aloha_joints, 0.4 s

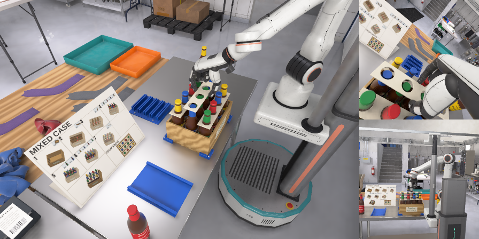R joints -52 -10 128 -59 53 66, 420 304 251, 3 -1 -100, 100 0 3, 33, tips 21 29 177, 22 102 178, 9 64 89, -14 61 79, -31 59 72. Torso joints 522. Base. Camera 137 1034 859, 34 -61 -71, -88 -48 0
[-0.915, -0.174, 2.236, -1.022, 0.927, 1.150, 0.24, 0.021, 0.029, 0.177, 0.022, 0.102, 0.178, 0.009, 0.064, 0.089, -0.014, 0.061, 0.079, -0.031, 0.059, 0.072, 0.522, 0.000, 0.000, 0.000]

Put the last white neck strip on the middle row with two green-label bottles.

[-0.913, -0.125, 2.286, -1.074, 0.846, 1.276, 0.13, 0.023, 0.045, 0.174, 0.023, 0.087, 0.175, 0.009, 0.064, 0.089, -0.015, 0.061, 0.080, -0.031, 0.059, 0.073, 0.522, 0.000, 0.000, 0.000]
